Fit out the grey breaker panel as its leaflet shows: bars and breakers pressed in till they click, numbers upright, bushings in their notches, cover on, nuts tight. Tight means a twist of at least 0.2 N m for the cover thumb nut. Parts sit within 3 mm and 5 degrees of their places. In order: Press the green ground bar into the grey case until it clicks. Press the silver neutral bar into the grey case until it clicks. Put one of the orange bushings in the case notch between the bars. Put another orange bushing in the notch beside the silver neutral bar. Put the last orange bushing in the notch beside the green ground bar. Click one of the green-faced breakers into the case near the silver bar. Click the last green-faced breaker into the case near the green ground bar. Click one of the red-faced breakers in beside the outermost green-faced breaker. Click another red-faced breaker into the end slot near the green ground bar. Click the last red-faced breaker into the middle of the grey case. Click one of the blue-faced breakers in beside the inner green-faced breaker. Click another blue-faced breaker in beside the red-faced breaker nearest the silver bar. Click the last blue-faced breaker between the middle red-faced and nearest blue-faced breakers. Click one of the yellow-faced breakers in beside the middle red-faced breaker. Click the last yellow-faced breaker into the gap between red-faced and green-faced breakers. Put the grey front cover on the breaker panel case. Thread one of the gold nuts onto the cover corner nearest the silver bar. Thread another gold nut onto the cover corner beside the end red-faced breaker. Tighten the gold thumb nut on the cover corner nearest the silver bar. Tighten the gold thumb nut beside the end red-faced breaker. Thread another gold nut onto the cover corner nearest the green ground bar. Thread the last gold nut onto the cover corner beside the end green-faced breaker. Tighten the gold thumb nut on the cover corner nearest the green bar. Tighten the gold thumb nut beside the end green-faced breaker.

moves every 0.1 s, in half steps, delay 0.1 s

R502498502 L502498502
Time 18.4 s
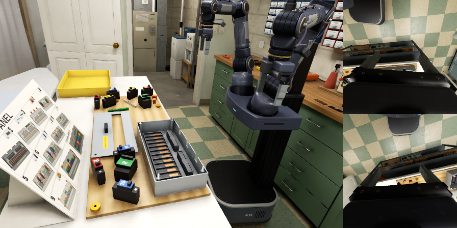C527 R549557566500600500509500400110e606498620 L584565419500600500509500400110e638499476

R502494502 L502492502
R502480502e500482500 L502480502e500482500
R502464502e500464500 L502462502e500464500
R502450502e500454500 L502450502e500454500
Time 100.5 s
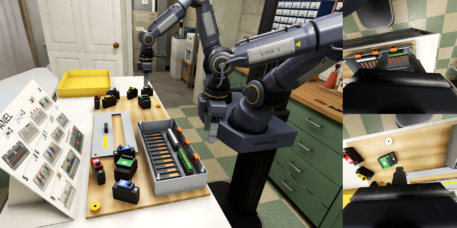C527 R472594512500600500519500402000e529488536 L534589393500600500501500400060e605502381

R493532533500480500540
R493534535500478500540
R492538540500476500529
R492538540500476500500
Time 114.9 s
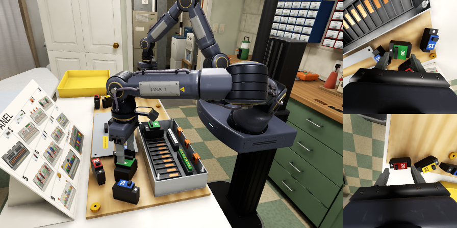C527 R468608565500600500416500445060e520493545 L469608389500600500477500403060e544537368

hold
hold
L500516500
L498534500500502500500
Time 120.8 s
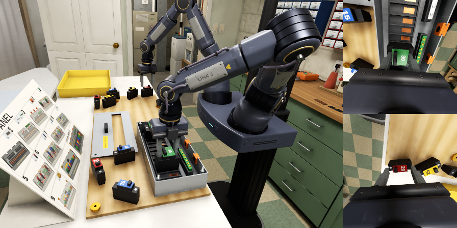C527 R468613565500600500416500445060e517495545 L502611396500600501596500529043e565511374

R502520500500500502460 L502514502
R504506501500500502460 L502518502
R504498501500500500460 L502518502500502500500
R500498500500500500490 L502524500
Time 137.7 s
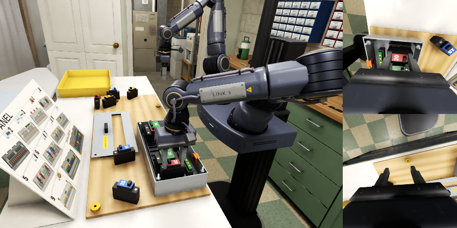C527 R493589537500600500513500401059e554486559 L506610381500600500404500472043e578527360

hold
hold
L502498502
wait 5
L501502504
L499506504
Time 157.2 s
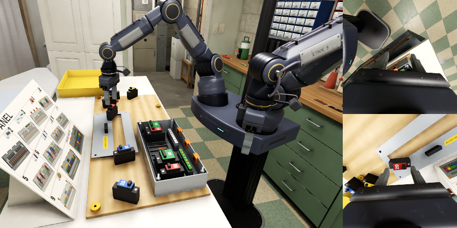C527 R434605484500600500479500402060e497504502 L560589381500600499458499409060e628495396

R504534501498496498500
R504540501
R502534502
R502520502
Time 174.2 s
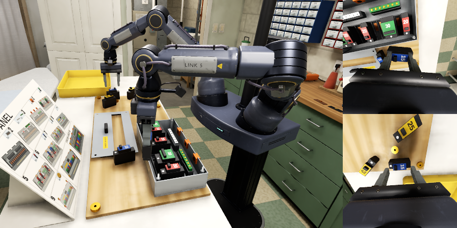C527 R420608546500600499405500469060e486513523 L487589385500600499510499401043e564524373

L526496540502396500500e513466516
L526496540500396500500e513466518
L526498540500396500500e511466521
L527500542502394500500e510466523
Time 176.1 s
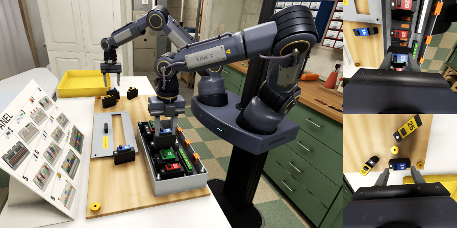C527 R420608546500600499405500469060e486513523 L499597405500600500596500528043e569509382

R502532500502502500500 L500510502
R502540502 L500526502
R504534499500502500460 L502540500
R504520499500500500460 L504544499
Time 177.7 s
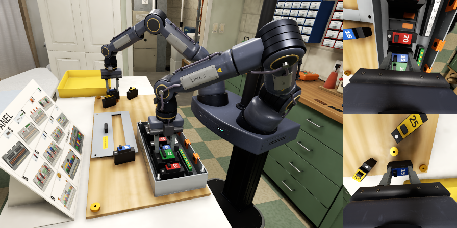C527 R420617546500600500405500470043e482517523 L499614405500600500596500529043e562516380

hold
hold
L502492500
L502490500
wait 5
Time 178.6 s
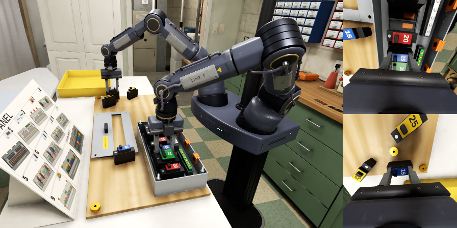C527 R420617546500600500405500470043e483517523 L499614405500600500596500529043e563516380

L502498500
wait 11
R504496499 L502498500500500500511
R504494499
R502488500
R500482500
R502480500
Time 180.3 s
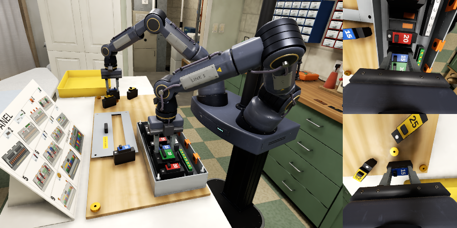C527 R420616546501600500405501470043e483517523 L499614405500600500596500529043e563516380

R502480500
R502482500
R502486500
hold
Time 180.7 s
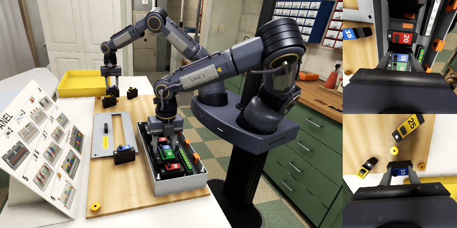C527 R420613546500600500405500470043e484515523 L499614405500600500596500529054e563516380

hold
hold
R506462497500498502500 L504466499
R509430491500492502500 L510434496
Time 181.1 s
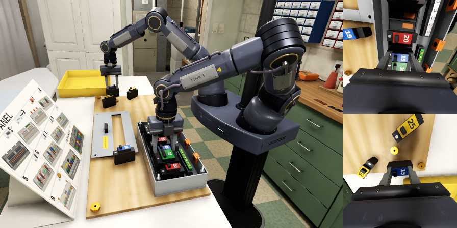C527 R420612546501600500405501470043e484515523 L499613405500600500596500529054e563516380

R522410472500478500500 L537426488500494502500
R535418452500464498500 L567446475502486500503
R546434430500448500500 L588460466502482500500e589458500
R558452414500434500500 L599468462500480500505e596458507
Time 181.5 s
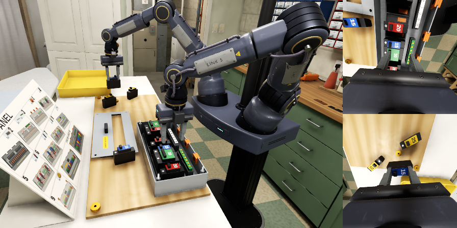C527 R424595539500600500412500452043e493505522 L508600401500600501594500535054e573507382

R566470401500424500500 L607474461500478500500
R569484396500418500500 L609476461500478498506
R569492396500418500500 L609478461500478498500
R571494394500418498500 L609478461500478498500
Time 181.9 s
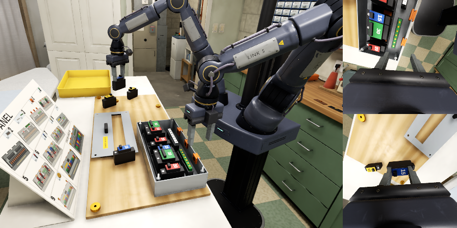C527 R437590518500600500452500413043e505495521 L530595393499600500587500549060e595498386

R571494394500418498500 L609478461500478500500
R569496396500418500500 L603478462500480500500
R571496394500416500500 L590480468500482498500
R571496394500416498500 L571486475500486498500
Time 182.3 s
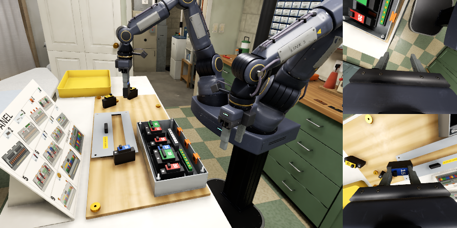C527 R452589495499600501510501401043e513490521 L552590384499600500578501562060e613489402

R569496394500418498500 L540492486
R569496396498420498500 L514496496500498500500
R571494394498418500500
R571494394500416500500
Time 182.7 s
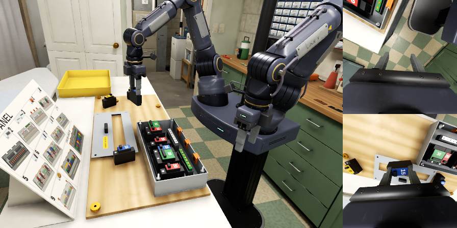C527 R466588472500600500565500424043e516489517 L558589381499600500575500566060e617486410

R571496396500416500500
R569496396500418498500
R567498399500420500500
R567502399498422500500
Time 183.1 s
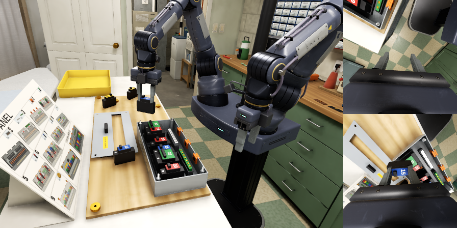C527 R478588452500600501595500469043e515490509 L558589381499600500575500566060e617486410

R561508410498428500500e499518441
R551516423500438498500
R533530452500462500500
R517540479498482500500
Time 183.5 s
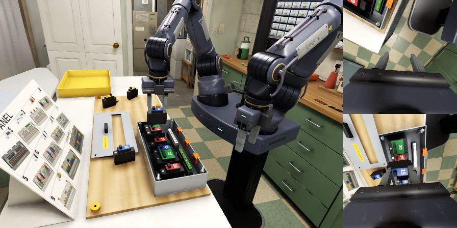C527 R491591431500600501597500525043e515494497 L559589381499600500575500566060e617486410

R506530497
R500516502
hold
R501502504
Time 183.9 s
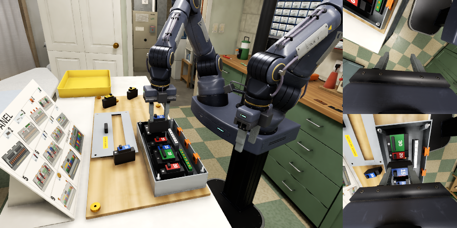C527 R492597429500600500596500529043e513496493 L558589381499600500575500566060e617486410

hold
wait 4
R499498504
L501498504
hold
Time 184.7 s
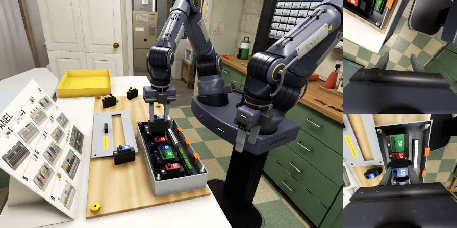C527 R492597429500600500596500529043e513496493 L558589381499600500575500566060e617486410

hold
L500500502
hold
hold
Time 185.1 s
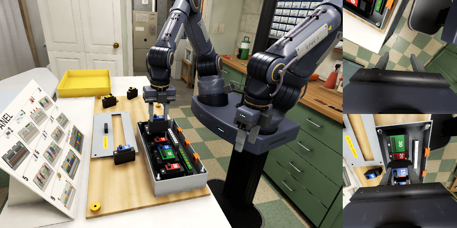C527 R492597430500600500596500528043e513496493 L558589381499600500575500566060e617486410

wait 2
R500502500
R500508498
R500524500
R500538502
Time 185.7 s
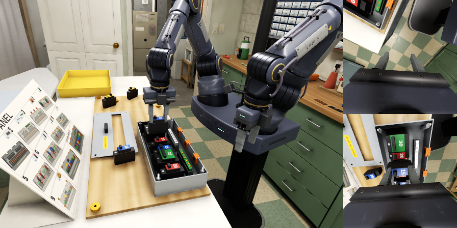C527 R492598429500600500596500529043e513497492 L558589381499600500575500566060e617486410

R500546502
R501546504
R501542506
R501540506
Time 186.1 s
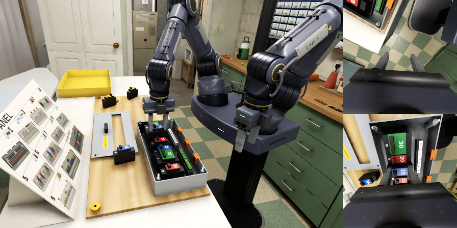C527 R492608429500600500596500528043e510500488 L558589381499600500575500566060e617486410

R501534504
R500524502
R502520502
R503524504
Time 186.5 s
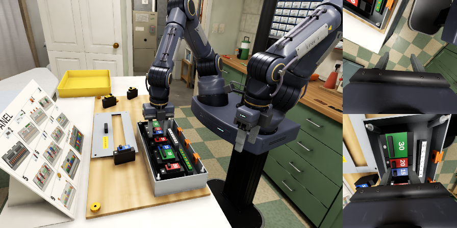C527 R492614429499600500596501529043e509503485 L558589382499600500575500566060e617486410

R503526504
R503524504
R503510504
R503498504
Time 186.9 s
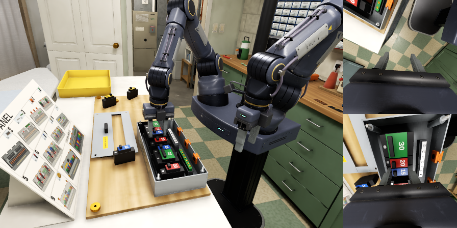C527 R492614429499600500596501529043e509503485 L558589382499600500575500566060e617486409

R503494504
hold
R503494504502500498500
hold
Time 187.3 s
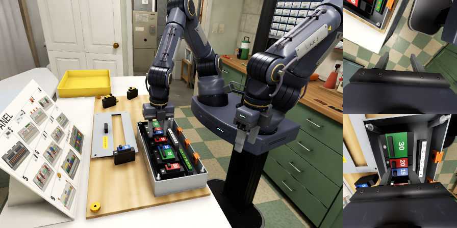C527 R492614429499600500596501529043e509503486 L558589381499600500575500566060e617486410

hold
R500498502500500500500
hold
hold
hold
R500498502500500500511
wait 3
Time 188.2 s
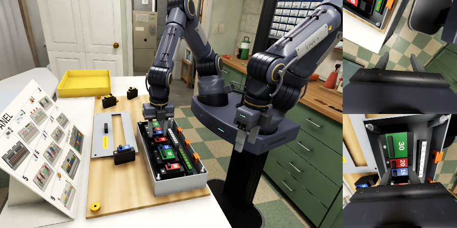C527 R492614429499600500596501529043e509503485 L558589381499600500575500566060e617486410

R503496504 L499498504
R503472506 L475502510500502500500
R499442508502502498500 L444506517500504500500
R487438534500518498500 L419510523500506500500
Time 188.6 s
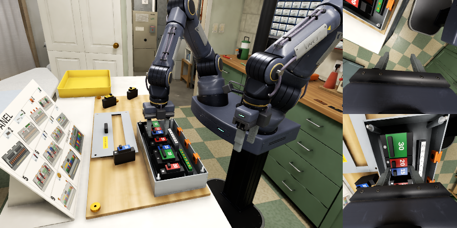C527 R492611430499600500596501529054e510502487 L556589382499600500576500565060e616487408

R475456571500538500500 L403510525500508500500
R465476601500554500500 L393512529500510500500
R460488609500560500503 L389512529500508500500
R457494616500564500500 L388514532500508500500
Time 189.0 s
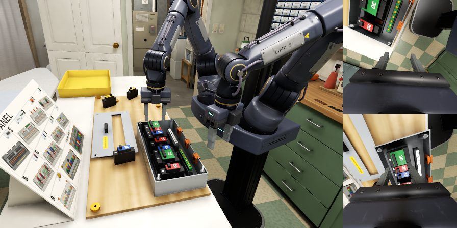C527 R487602442500600500600500505054e512495499 L537592387500600501579499561060e604493392

R457498616500564500500 L389514529498510502500
R458498620502564500500 L387514530498510502500e398550467
R458498620502564500500 L387512530500510502500
R458500618500564500500 L387514530500510500500
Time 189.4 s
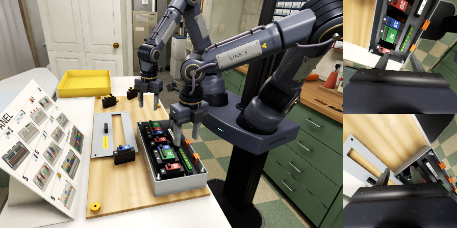C527 R478601466500600500591500459057e514490513 L513595393500600500583500556060e583503382

R458500618500566500500 L387514530498510500500
R458498618502564500500 L389514529498508502500
R458498618502564500503 L391514527500508502500
R458500618502566500500 L393518527500510502500e405566527
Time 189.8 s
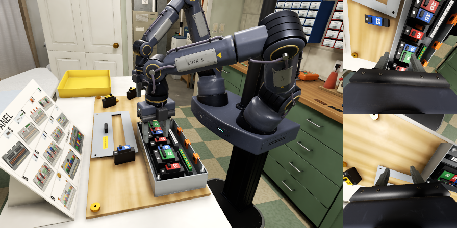C527 R469601491500600499562499422057e516489524 L489598400501600500587499550060e561513384

R459500616500566502500 L399524526498510502500e410568532
R459498616500564502500 L420532518500506502500
R458498620500564500500 L441538513500504502500
R459500616502564500500 L471530507
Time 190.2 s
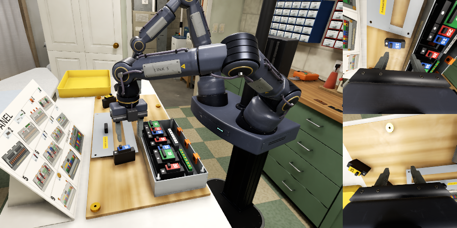C527 R460601516500600499518499402060e516489530 L468603406501600501590499545060e542527391

R459500614502564500500 L490514502498502502500
R460504609502562500500
R462510607500560502500 L504500499
R471522585500546502500
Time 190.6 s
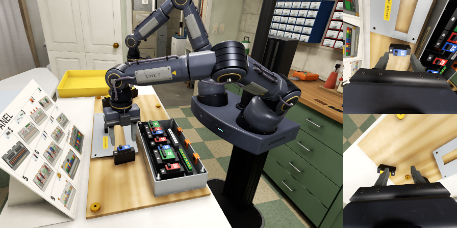C527 R453602538501600500477500403060e511492533 L463608406500600500590500543060e539531393

R481530560500532500500
R490526530502516500500
R498514510502506502500
hold
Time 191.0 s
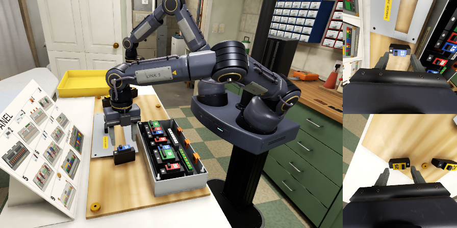C527 R447608555501600500448500415060e502498534 L463608407500600500590500543060e539531393

R504498497
R502498498500500500500
hold
hold
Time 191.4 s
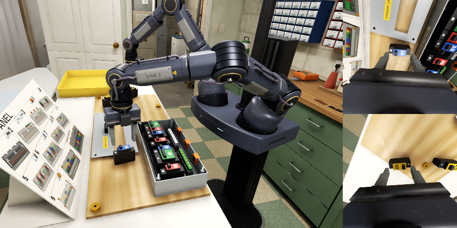C527 R447608555500600500448500415060e502498534 L464608407500600500590500543060e539531393

hold
R504496497 L504498497
R505496495 L503498495
hold
R504498499
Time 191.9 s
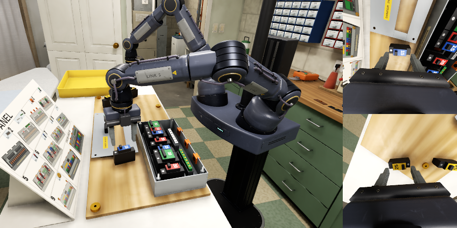C527 R447608555500600500448500415060e502498534 L464608406500600500590500543060e539531393

hold
hold
L504516499
L504534497
L504542497
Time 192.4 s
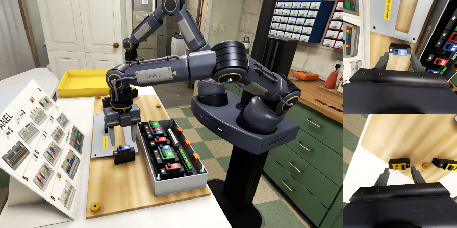C527 R447608555500600500448500415060e502498534 L464609406500600500590500543060e539531392

L504536499
L504522499
hold
hold
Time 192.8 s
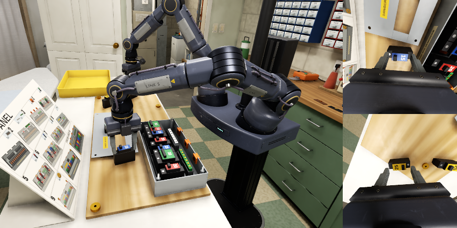C527 R447608554500600500448500415060e502498534 L464617406500600500590500543060e537534392

L504498499500500500460
L502498500500500500460
L502498500500500500460
L502498500500500500460
L504498499500500500460
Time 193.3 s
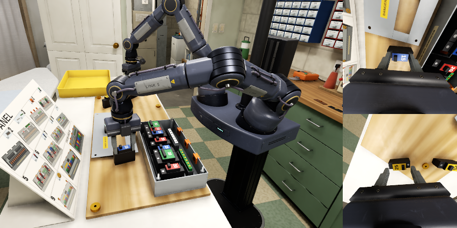C527 R447608555500600500448500415060e502498534 L464617406500600500590500543044e537534392

L504498499500500500490
L504498499500500500490
L502498500500500500490
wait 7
L504466499
L508434501
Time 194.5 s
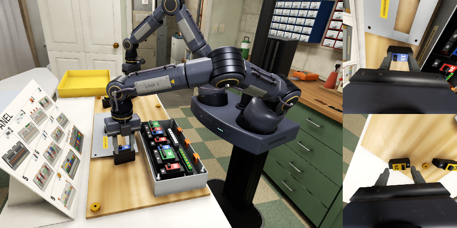C527 R447608554500600500448500415060e502498534 L464617406501600500590500543043e537534392

L514410502500502502500e524462496
L525410504
L545410505500504500500
L566422510500510500500
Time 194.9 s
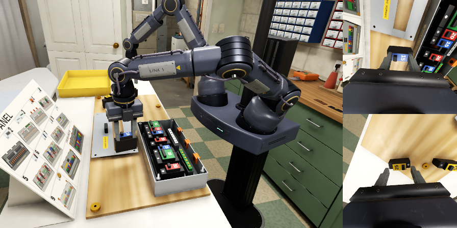C527 R447608555500600500448500415060e502498534 L466601406500600500590500543043e542526392

L589446515500512500500
L606470516502514498500e579446476
L610492517502514498500e579456476
L597510515500512500500e566468482
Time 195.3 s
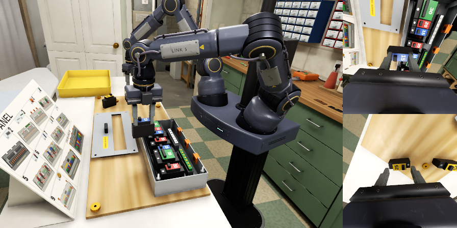C527 R447608555500600500448500415060e502498534 L483589409500600500594501535043e557512388

L567530512500508500500
L529540506
L508532501502502498500
L504516499
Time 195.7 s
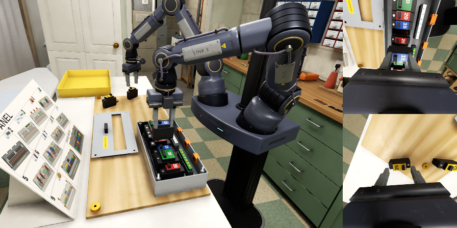C527 R447608555500600500448500415060e502498534 L497593411499600500596501529043e566508385

L502504500
hold
L502500500
hold
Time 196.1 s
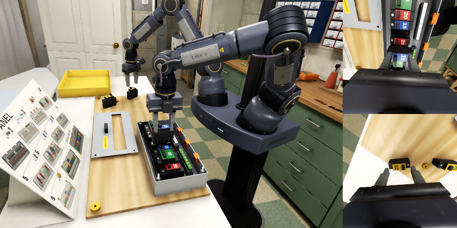C527 R447608554500600500448500415060e502498534 L497597411500600500596500529043e565509385

hold
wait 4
L504502497
L504508497498500502500
L502514498
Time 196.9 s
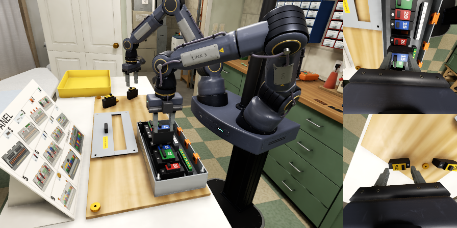C527 R447608554500600500448500415060e502498534 L497597411500600500596500529043e565509384

L502514500
L502514500
L502514500
L502508500
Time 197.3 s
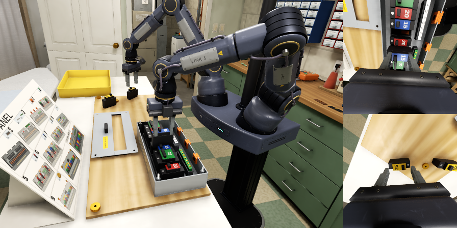C527 R447608554500600500448500415060e502498534 L497601411500600499596501529043e565510384

hold
hold
R502516502 L504512499
R503534504 L502528500
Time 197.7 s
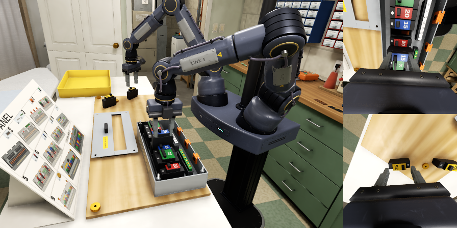C527 R447608554500600500448500415060e502498534 L497602411499600499596501529043e564511384

R502540502 L502536500
R502534500500500502460 L502532500
R504520499500500502460 L504532499
R504506499500500500460 L504530501500500500500e487520492
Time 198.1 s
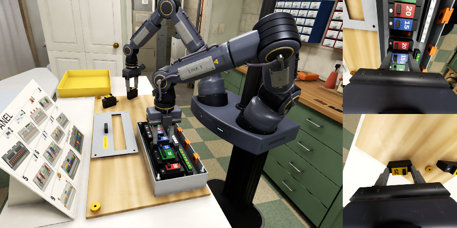C527 R447616555500600500448500415060e498501534 L497609411500600499596501529043e561513384

R502498500 L504528501
R502498500500500500460 L502522500
R502498500500500500490 L502520500
R502498500500500500490 L502524500
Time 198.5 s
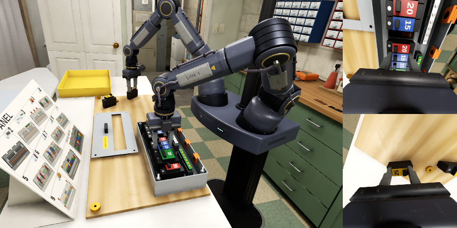C527 R447617555500600500448500415043e497502534 L497614411500600500596500529043e559516382

R500498500500500500490
hold
L504510499
L504496499
